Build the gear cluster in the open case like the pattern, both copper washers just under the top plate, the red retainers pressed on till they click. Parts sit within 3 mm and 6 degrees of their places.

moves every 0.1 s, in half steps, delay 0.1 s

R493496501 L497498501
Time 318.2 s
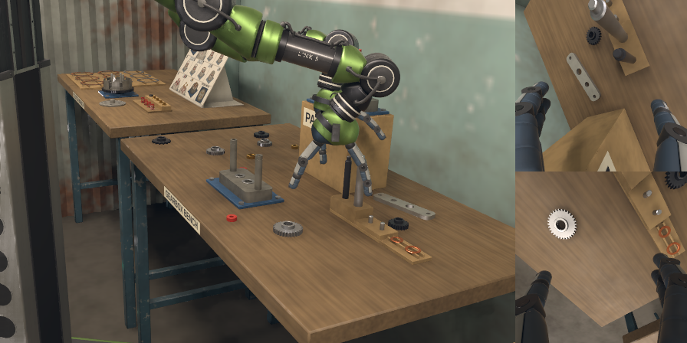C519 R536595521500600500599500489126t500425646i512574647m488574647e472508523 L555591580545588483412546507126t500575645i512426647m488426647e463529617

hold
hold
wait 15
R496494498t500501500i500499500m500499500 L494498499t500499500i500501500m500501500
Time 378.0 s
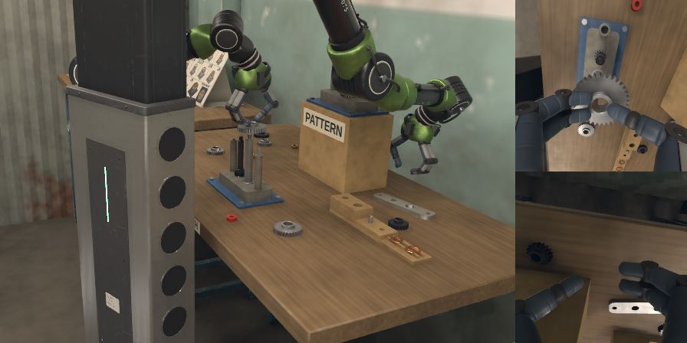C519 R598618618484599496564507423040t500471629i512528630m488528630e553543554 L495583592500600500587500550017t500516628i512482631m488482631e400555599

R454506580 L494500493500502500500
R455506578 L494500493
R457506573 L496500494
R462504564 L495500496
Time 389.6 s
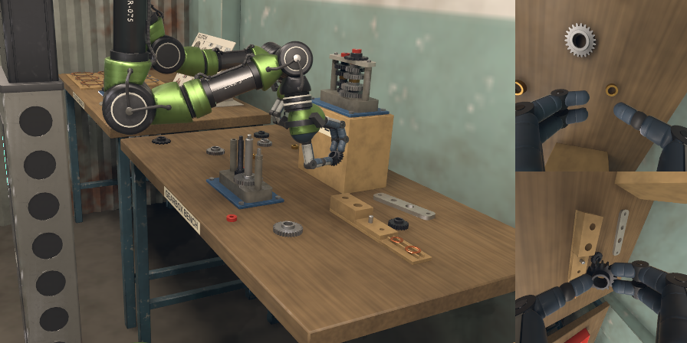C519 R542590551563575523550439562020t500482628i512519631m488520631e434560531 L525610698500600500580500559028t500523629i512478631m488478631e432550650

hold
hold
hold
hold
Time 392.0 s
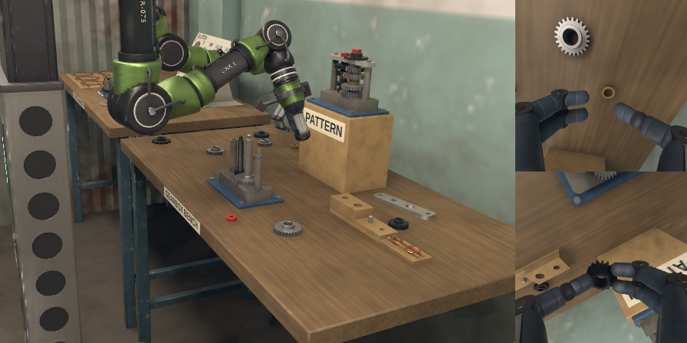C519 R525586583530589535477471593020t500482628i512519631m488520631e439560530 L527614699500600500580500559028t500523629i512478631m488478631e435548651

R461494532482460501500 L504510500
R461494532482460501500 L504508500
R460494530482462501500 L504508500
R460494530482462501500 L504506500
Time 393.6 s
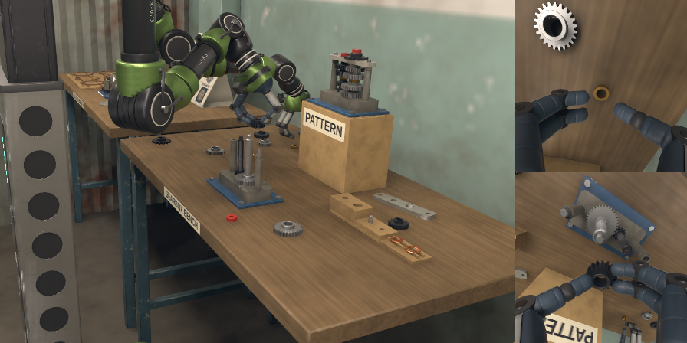C519 R498585600510599509410505543020t500482628i512519631m488520631e441560530 L530619699500600500580500559028t500523629i512478631m488478631e439545653

R464514507490466498500
R469516505494472499500 L500502500
R472520503496476500500
R475520502497480501500 L500500500
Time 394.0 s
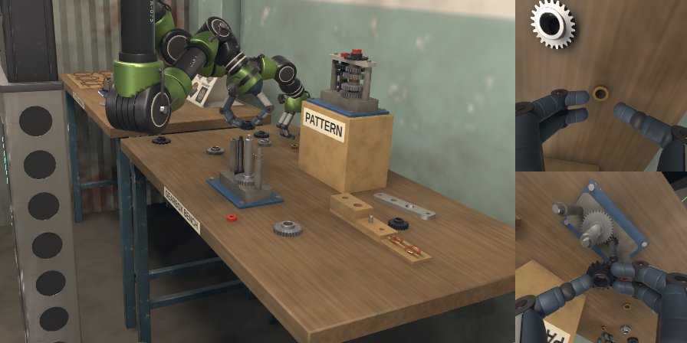C519 R492588601510599504403509523020t500482628i512520631m488520631e439560526 L531620699500600500580500559028t500523629i512478631m488478631e440545653

R481516502500486500500
R489508499500492500500
hold
hold
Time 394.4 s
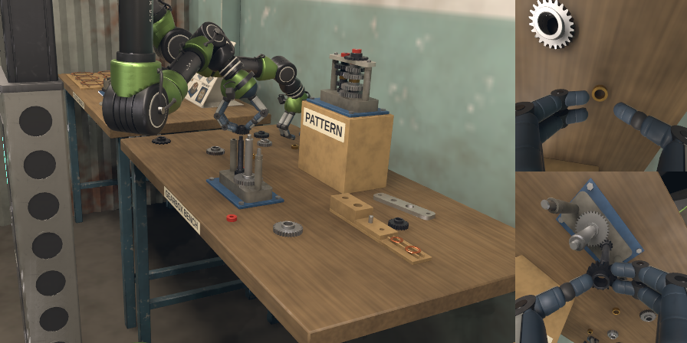C519 R489590602510599504402509515020t500482628i512520631m488520631e439559524 L531620699500600500580500559028t500523629i512478631m488478631e440544653

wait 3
L499498497
hold
hold
R498502499498500499500
R496504500496500498500
R496508500494500499500
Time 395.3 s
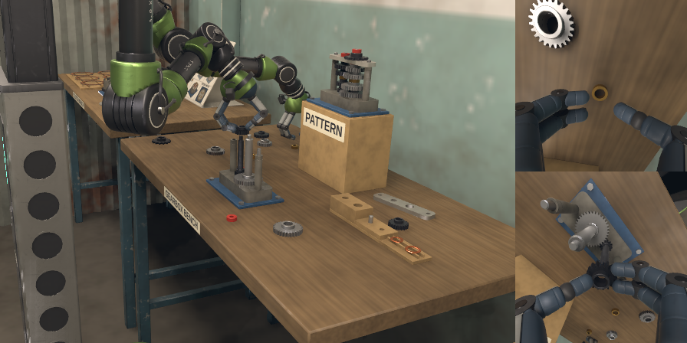C519 R489590602510599503402509515020t500482628i512520631m488520631e439559524 L531620699500600500580500559028t500523629i512478631m488478631e440544653

R496510500494500499500
R496514498
R496518498
R499522497
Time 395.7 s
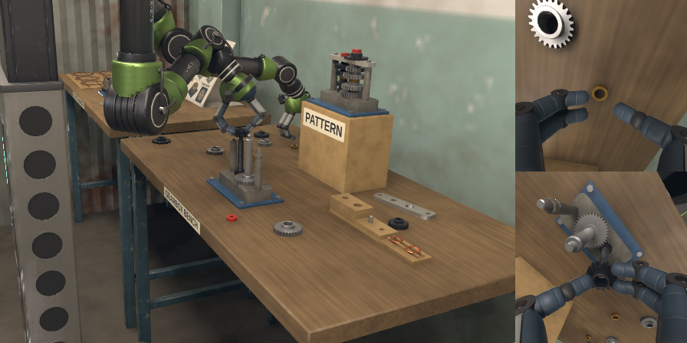C519 R489592602510599500402510514020t500482628i512520631m488520631e439560525 L531620699500600500580500559028t500523629i512478631m488478631e440544653

R499520497
R499514497
hold
R498502499
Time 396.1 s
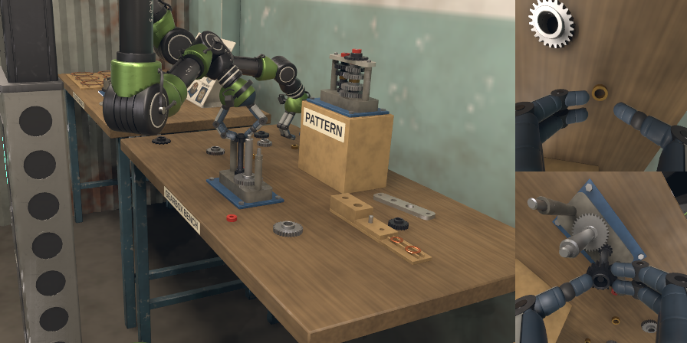C519 R489595601510599500402510514020t500482628i512520631m488520631e439559524 L531620699500600500580500559028t500523629i512478631m488478631e440544653

hold
hold
R498512499 L496506498
R498528499 L496514498
R498548499 L496524498
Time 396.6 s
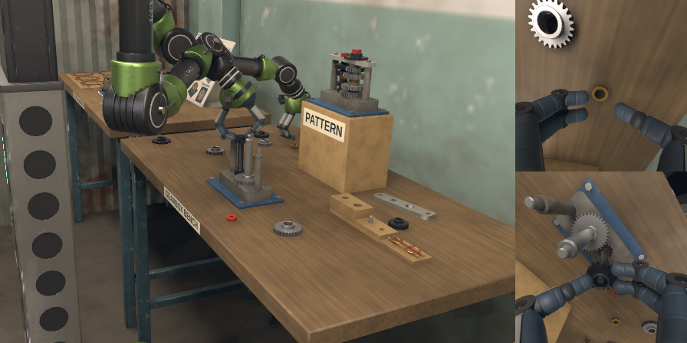C519 R489597602510599500402510514020t500482628i512520631m488520631e439559524 L531621699500600500580500559028t500523629i512478631m488478631e440544653

R498560499 L498530499500498500500
R498568499 L498532499
R499568497 L498528499
R499558497 L498524499
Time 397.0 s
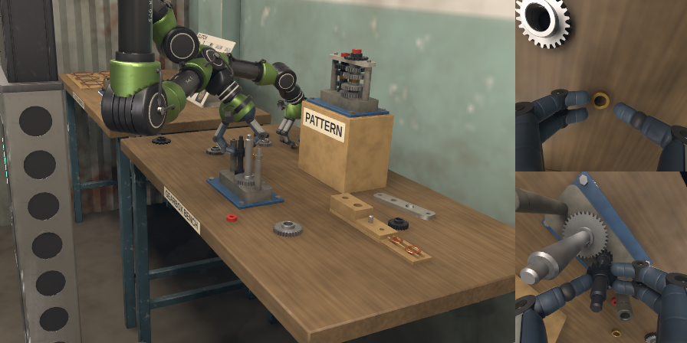C519 R489608602510599500402510514020t500482628i512520631m488520631e439559522 L531627699500600500580500560028t500523629i512478631m488478631e442543654

R499542497 L498518499
R498524499
hold
hold
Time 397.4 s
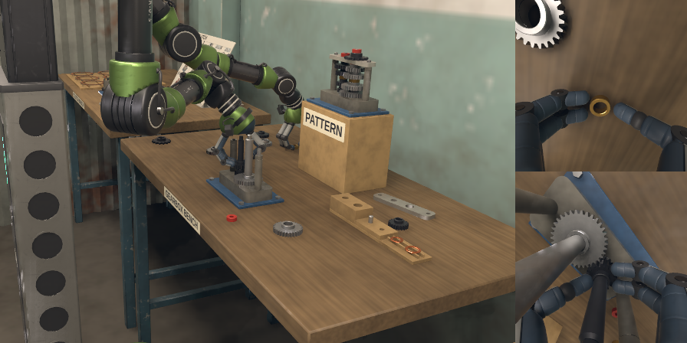C519 R489613602510599500402510514020t500482628i512520631m488520631e439559522 L531629699500600500580500560027t500523629i512478631m488478631e443542655

Rt500508495m500493498
Rt500507496i500494497m500495498
hold
Rt500504498i500497498m500497499 Lt500495501i500505500m500505500
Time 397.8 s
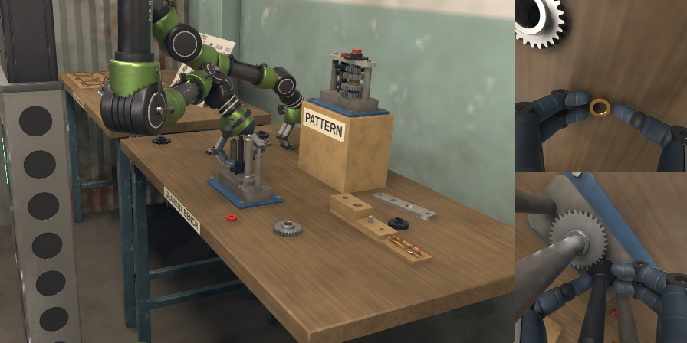C519 R489614602510599500402510514020t500482628i512520631m488520631e439559522 L531629699500600500580500560027t500523629i512478631m488478631e443542655

Rt500500501i500499500m500499500
R498492499t500498500i500502500m500502500 Lt500495500i500506499m500505499
R498482499t500497500i500503500m500503500 Lt500495500i500506500m500505500
R498466499t500496500i500505500m500505500 Lt500495500i500505500m500505500
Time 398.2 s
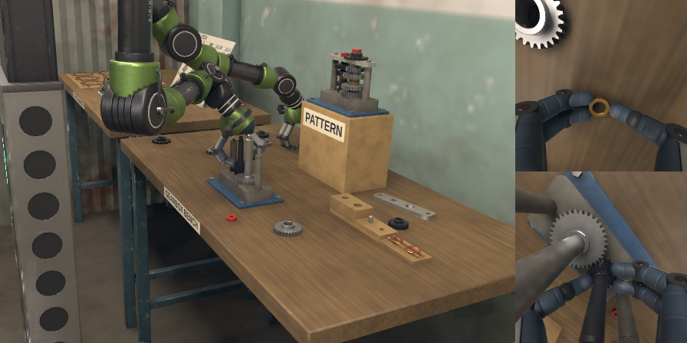C519 R489613602510599500402510514023t500481628i512521631m488521632e439559522 L531629699500600500580500560017t500518630i512484631m488483631e443542655

R498446499t500492501i500508500m500508500 Lt500499500i500501500m500501500
R498426499t500492501i500506500m500506499 Lt500496497i500503498m500502498
R498408499 Lt500492494i500506496m500505496
R499406497m500501499 Lt500489493i500508495m500508495
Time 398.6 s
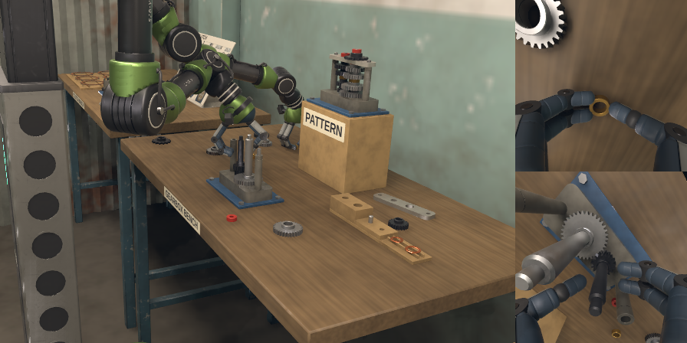C519 R489604602510599500402510514037t500474629i512527631m488528631e439559522 L531629699500600500580500560016t500517629i512484631m488484631e443542655

R498416499 Lt500492496i500506497m500506497
R498440499 Lt500495498
R498466499t500499500
hold
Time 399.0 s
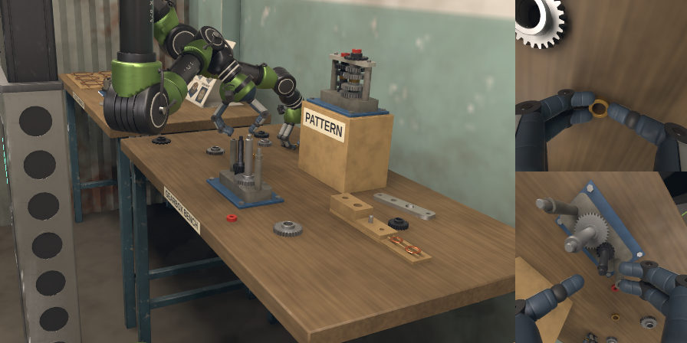C519 R489592602510599500402510514039t500472629i512528631m488528631e439560525 L531629699500600500580500560014t500516628i512485630m488484630e443542655

hold
hold
hold
R497486492t500501500i500499499m500499500 L494482489500502500500
R497476483500504500500t500504499i500496499m500497499 L487466472
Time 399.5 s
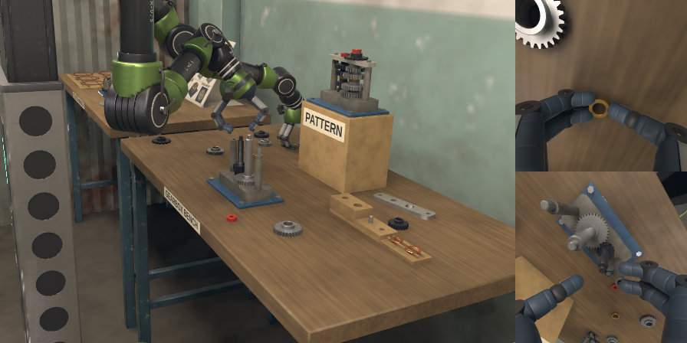C519 R489591602510599500402510514040t500471629i512528631m488528631e440560525 L531629699500600500580500560014t500516628i512485630m488484630e443542655

R496474461500510500500t500501500i500499500m500499500 L474448442500504500500
R496480438499516502500t500505498i500496499m500496499 L463440414500504500500
R498494418501522503500t500501501i500498501m500498501 L452438394500506500500t500494498i500507497m500507497
R503506404501526503500t500503499i500497499m500497499 L448438383500506500500t500493497i500507496m500508496
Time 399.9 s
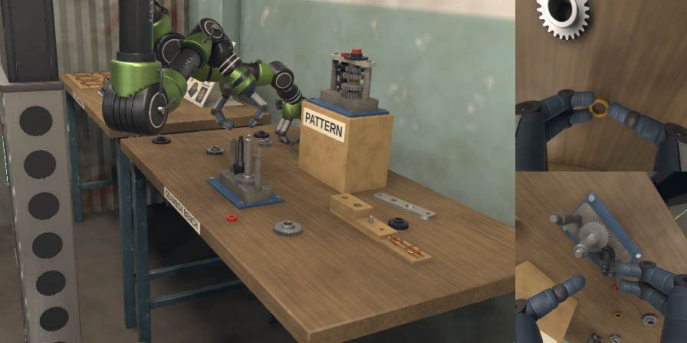C519 R489587597510600500402510518035t500473629i512526630m488526630e439559522 L528623692500600500581500559014t500516628i512485630m488484630e435548649

R510518399501528503500t500499501i500500501m500500501 L446442378499506502500t500492496i500508496
R514524398500530504500t500500501 L446444378499506502500
R521530402500530504500 L446446378499506502500
R526534402500532504500 L445448375499506502500
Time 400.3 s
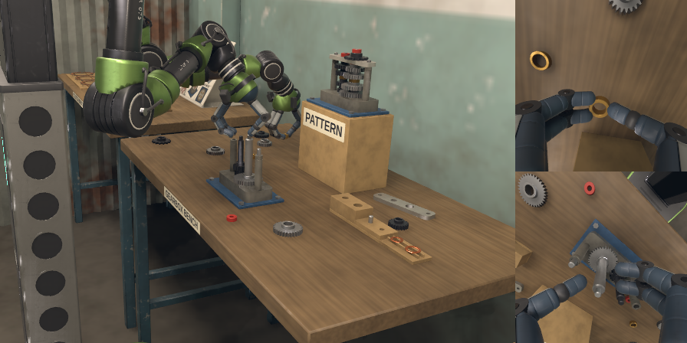C519 R490590579507600499407507535032t500475629i512524631m488525631e430557511 L519612671500600501583499556014t500516628i512485631m488484630e419556638

R531538404501530503500 L445450375499506502500
R534540408501530503500m500499500 L444450375497506501500
R539542410501530503500 L444452375497506501500
R544544415499530502500 L444454375497506501500
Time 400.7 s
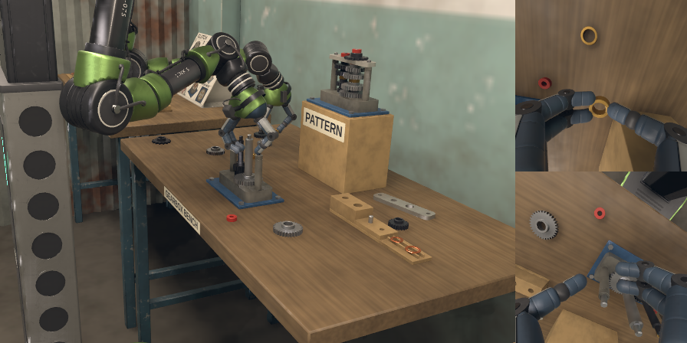C519 R495595566504600499413504549032t500475630i512524631m488525631e423555509 L511605653500600501585499553014t500516628i512485631m488484630e411558634

R549546417499530502500 L445456375500508500500
R552548421499530502500 L446456374500508500500
R557550425501528503500 L446458374
R561550429502528501500 L444460373499506502500
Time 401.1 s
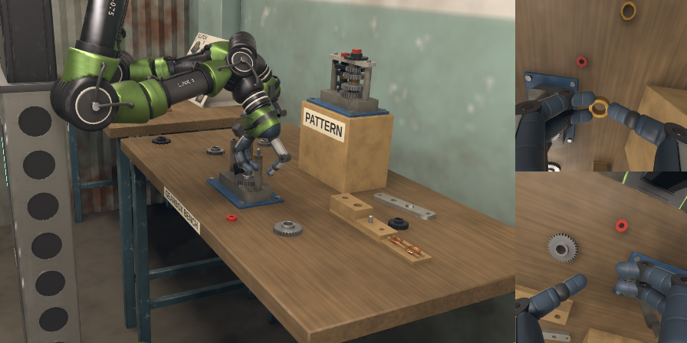C519 R503603552502600499422502563032t500475630i512524631m488524631e417555515 L503597633501600501587499550014t500516628i512485631m488484630e403559631

R563552436502526501500 L444464373499506502500
R559554444502524501500 L445470375497508501500t500493497i500508495m500509495
R548550458500518500500 L451484391
R535544472500512500500 L462498416497504501500
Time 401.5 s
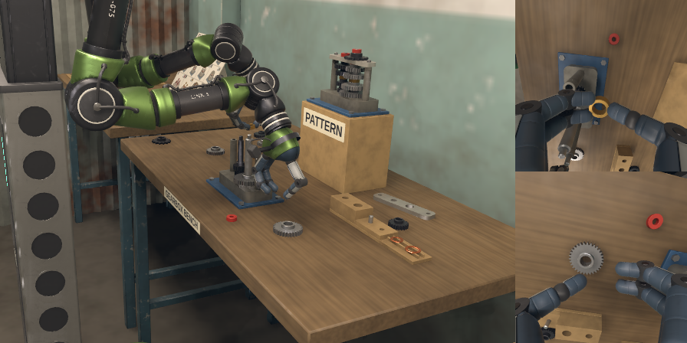C519 R513612542500600500432500574032t500475630i512524631m488524631e420557524 L494591613501600501588499547014t500516628i512485631m488484630e399560630

R518528484 L474504446499502502500
Lt500495499i500507496m500508496
R501504498 Lt500496499i500506496m500507496
L497500497t500496499
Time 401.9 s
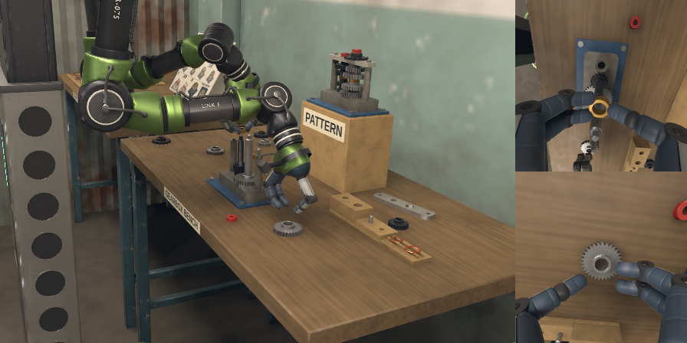C519 R517617538500600501436499577032t500475630i512524631m488524631e423558527 L489591602500600500589500545014t500516628i512485630m488484630e398560629

hold
Lt500495498m500506497
hold
hold
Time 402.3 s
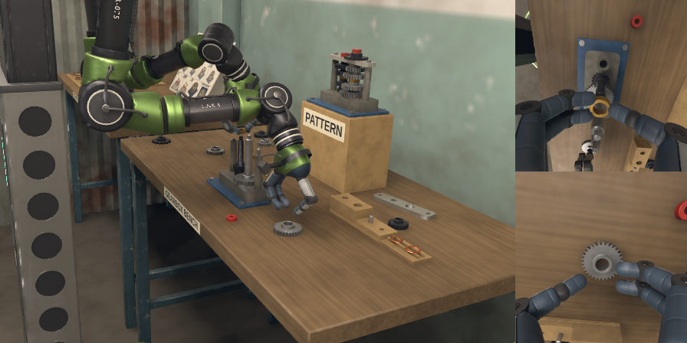C519 R518617538500600500436500577032t500475630i512524631m488524631e423558527 L489591602500600500589500545015t500517629i512485630m488484630e398560629

R497502501 L498504499497500501500
R496508500 L498510499497500503500
R496514500 L498516499
R496518500 L497522501
R496522498498500499500 L497526501
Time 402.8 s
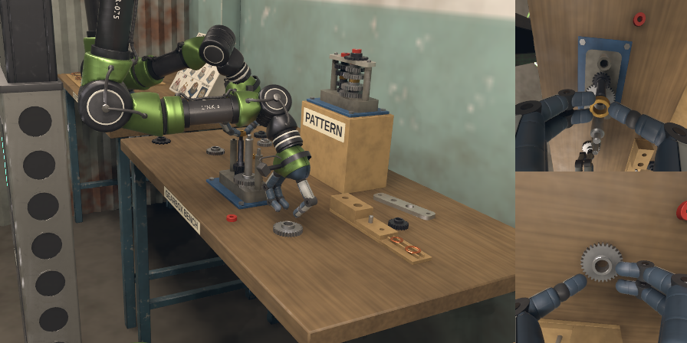C519 R517619538500600500436500577032t500475630i512524631m488524631e423558527 L489593601499600499589502545015t500517629i512485630m488484630e399560629

R496524498 L497530501
R498522499 L498536499
R497520501 L498544499
R499516502 L498556499
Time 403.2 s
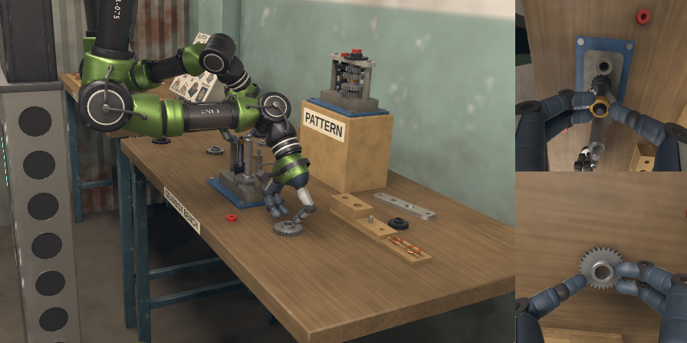C519 R517623538500600500436500577032t500475630i512524631m488524631e423558527 L489599601498600499589502545015t500517629i512485630m488484630e398560629

R497514501 L497564501
R498510499 L497558501
R498508499 L497544501
L497526501
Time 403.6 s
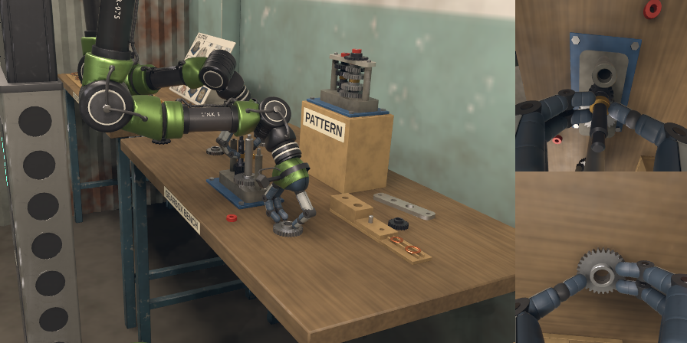C519 R517625538500600500436500577032t500475630i512524631m488524631e424558527 L489609602498600499589502545015t500517629i512485630m488484630e396560630

hold
hold
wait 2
Rt500505500i500494500m500495500 Lt500497499i500503499m500503499
L498496499t500499500i500501500m500501500
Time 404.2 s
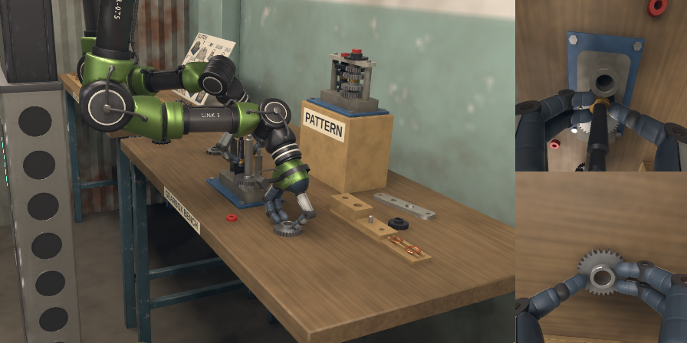C519 R517626538500600500436500577032t500475630i512524631m488524631e424558527 L489611602498600499589502545015t500517629i512485630m488484630e396560630

Rt500505500m500495500 L498484499t500502500i500498500m500498500
Rt500505500i500494500m500495500 L498466499t500503500i500497500m500497500
Rt500505500i500494500m500499500 L498436499t500504499i500496499m500496499
Rt500501500i500497500 L498410499t500505500i500495500m500495500
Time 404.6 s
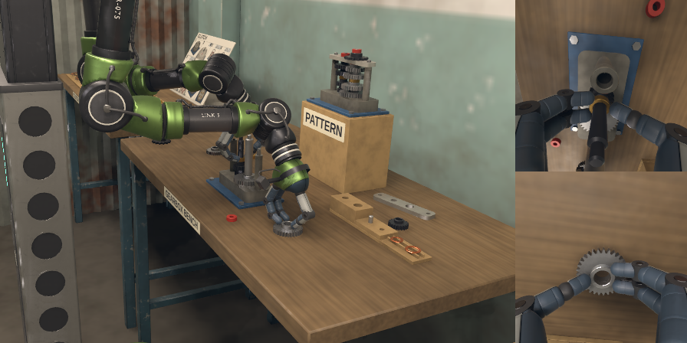C519 R517626538500600500436500577021t500481630i512518631m488519631e424558527 L489608602499600499589502545019t500519630i512483630m488482630e396560630

Rt500504498i500497498m500496498 L498402499t500503500m500497500
Rt500507495i500494496m500493497 L497412501
L497440501i500498500
Rt500506497i500494497
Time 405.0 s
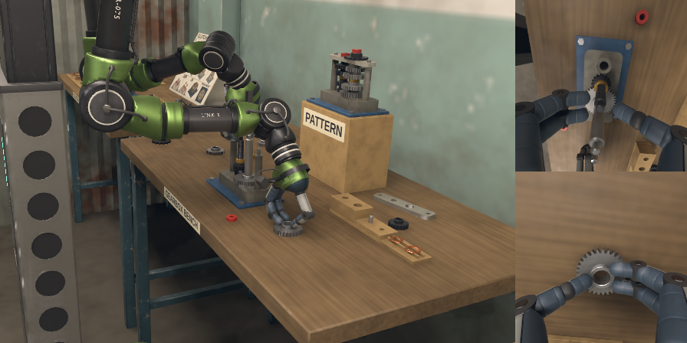C519 R517626538500600500436500577019t500482629i512518631m488519631e424558527 L489595601499600498589502545026t500523629i512479630m488479630e398560629

Rt500506498i500494497m500493497
Ri500493497 L498496499
Rt500507497i500493496m500492496
Ri500492496
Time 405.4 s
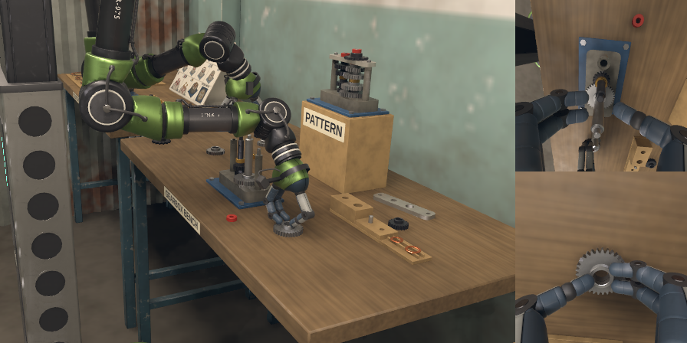C519 R517626538501600500436501577017t500484628i512517631m488519631e424558527 L489591602499600499589502545027t500523629i512478630m488479630e399560629

R492490503500498500500t500508496 L498494504t500503500i500497500m500497500
R483470508500492500500m500491496 L498482508
R469446519502480501500t500509495i500491495 L499478522t500503500
R454428532502468501500 L499482539
R445418543500458500500 L501496560500498500500
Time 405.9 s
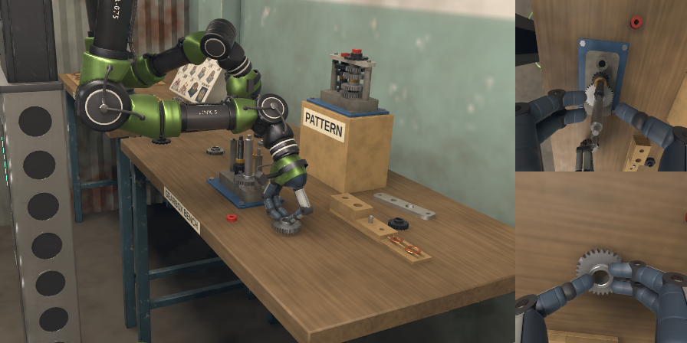C519 R515622539500600500433501575017t500483628i512517631m488518631e421557526 L490589603498600499589502545032t500525629i512475630m488476630e399560629

R441418552500452500500 L504510577
R443422555500450500500 L505524588501496498500
R447428557502450501500 L508534592501496498500
R453430560500450500500 L507540594
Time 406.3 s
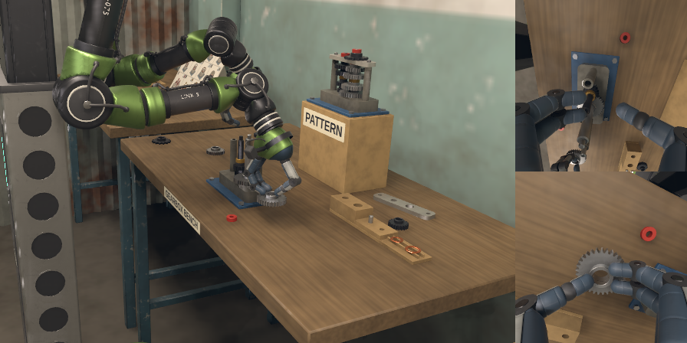C519 R507610546500600500417501556017t500483628i512517631m488518631e414555519 L490589614498600498589502546033t500526629i512475630m488476630e397560630

R455432563502450501500 L508544592501496498500
R461434566502450501500 L506546591
R464436567502450501500 L506548591501496498500
R468438569500450500500 L504550590503496499500
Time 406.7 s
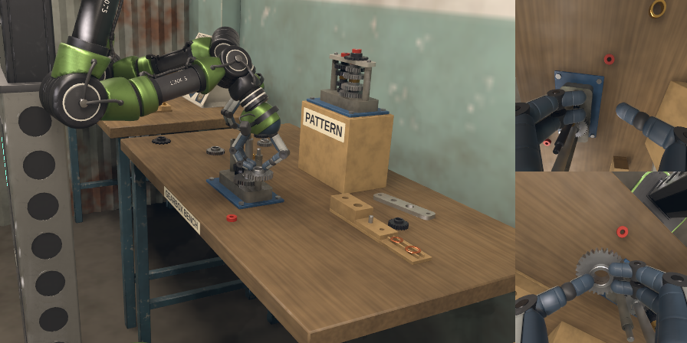C519 R499597558500600500404501527017t500483628i512517631m488518631e414553510 L492597631499600498588502548033t500526629i512475630m488476630e393560631

R473440571500450500500 L504550590
R479444574500450500500 L505550588503496499500
R483446576502450501500 L507550589
R486450577502450501500 L508550587501496498500
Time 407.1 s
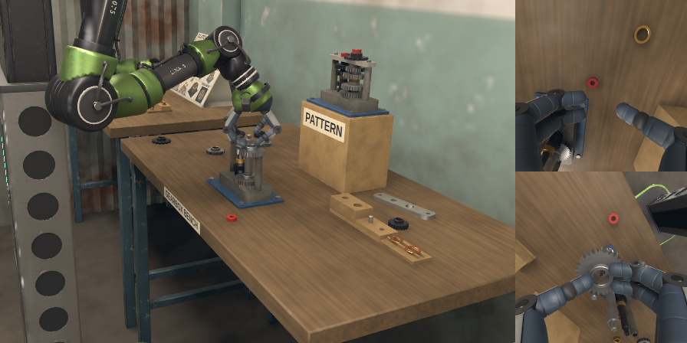C519 R495589568501600500400501503017t500483628i512517631m488518631e419554508 L493605643499600499587502549033t500526629i512475630m488476630e393560631

R490454579502450501500 L505552588
R494462579500450500500 L504552586501496498500
R499474579500452500500 L505550584
R501492569500460500500 L505544575
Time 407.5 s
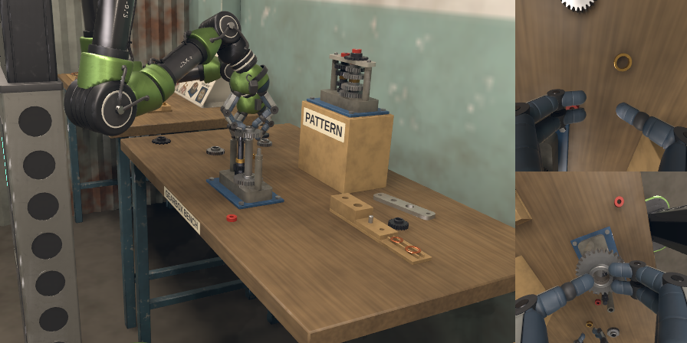C519 R494582581501600500403501475017t500483628i512517631m488518631e426556513 L495613658499600499586502551033t500526629i512475630m488476630e395560632

R504514553502470501500i500492496 L504536559503498499500
R505522533502480501500 L501524540
R501518516 L501512522
L500504509501498498500
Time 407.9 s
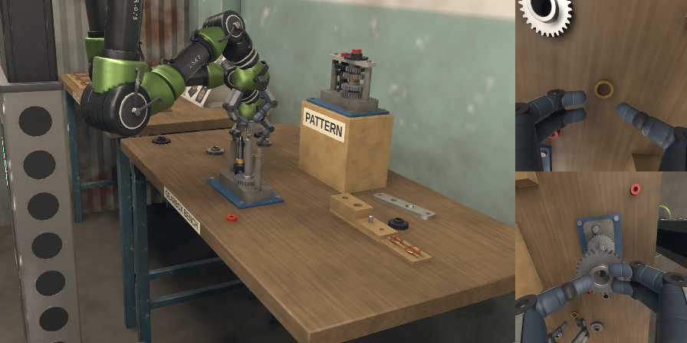C519 R495583591500600500410500456017t500483628i512517631m488518631e431558518 L496620669499600499585501552033t500526629i512475630m488476630e399560633

R497502501
hold
hold
R496500498501500498500 L498502499
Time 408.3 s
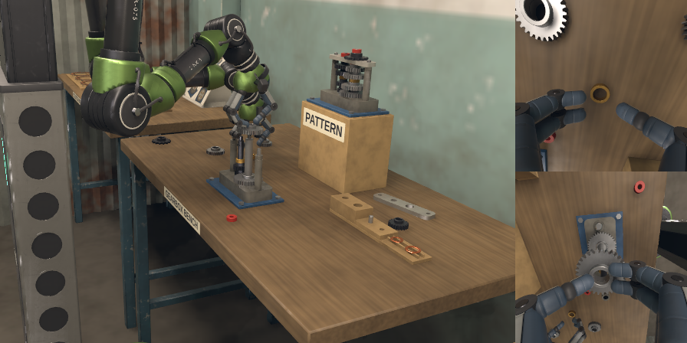C519 R495584591500600500411500455017t500483628i512517631m488518631e431558517 L496621670500600500585500553033t500526629i512475630m488476630e399560633

R496502498502500496500 L498506499
R495508496501500494500 L496510500
R495514496 L496514500
R495522496 L496518500
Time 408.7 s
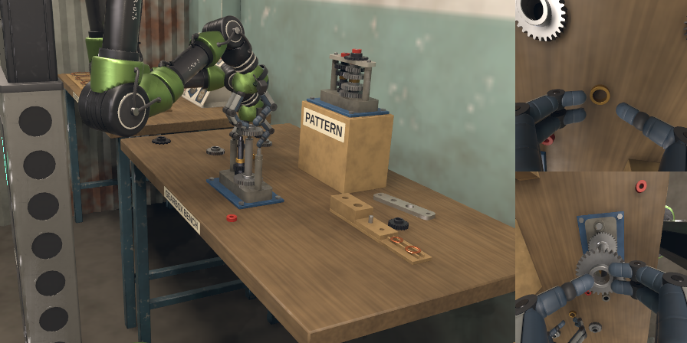C519 R494585591502600501411502455017t500483628i512517631m488518631e431558516 L496622670500600500585500553033t500526629i512475630m488476630e399560633

R498528499501500498500 L498520499
R498536499 L498520499
R498546499 L500520500
R498560499 L498516499
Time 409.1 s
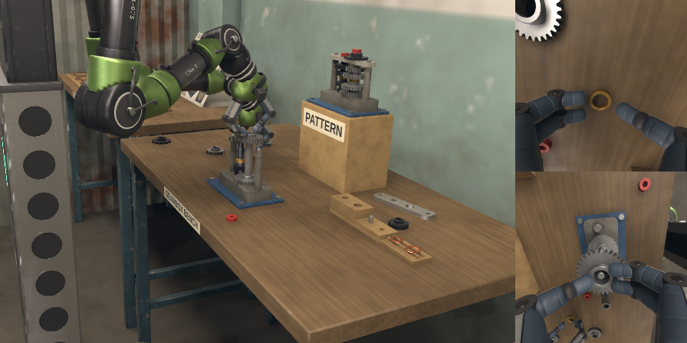C519 R494591591503600501411503455017t500483628i512517631m488518631e429557514 L496626670500600500585500553033t500526629i512475630m488476630e399560634

R498572499 L498514499
R498580499 L498512499
R498582499 L498510499
R498570499 L498510499
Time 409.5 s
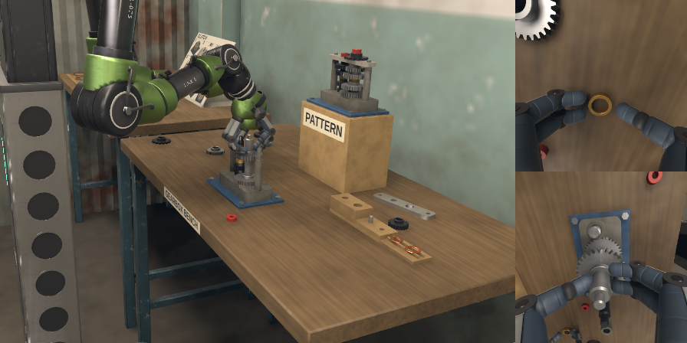C519 R494602591503600501411503455017t500483628i512517631m488518631e428557512 L496628670500600500585500553033t500526629i512475630m488476630e399560634

R496552498 L498508499
R496530498
hold
hold
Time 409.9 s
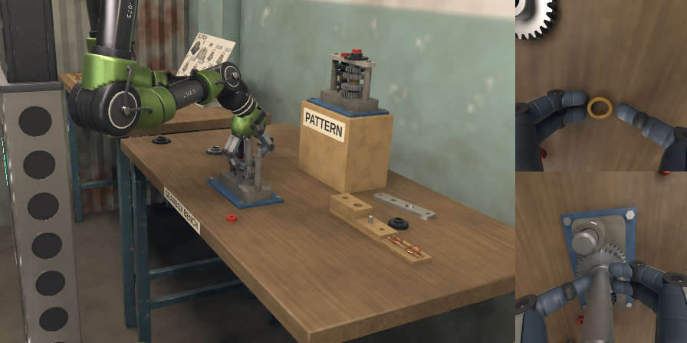C519 R494611591503600501411503455017t500483628i512517631m488518631e427556512 L496629670500600500585500553033t500526629i512475630m488476630e400560634

hold
hold
Rt500505497i500496498m500496498 Lt500496500i500505500m500505500
R498496499t500501500i500499500m500499500
R498486499t500498500i500502500m500502500 Lt500496500
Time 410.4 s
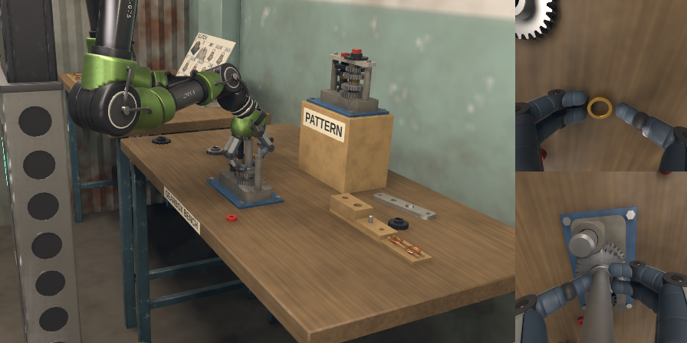C519 R494611591503600501411503455017t500483628i512517631m488518631e427556511 L496629670500600500585500553028t500523629i512478630m488479630e400560634

R498474499t500497500i500503500m500503500 Lt500496500i500505500m500505500
R498452499t500495500i500505500m500505500 Lt500496500i500505500m500505500
R497432501t500494500i500507500m500506500 Lt500501500i500505500m500499500
R497410501m500504500 Lt500499499i500501499m500501499
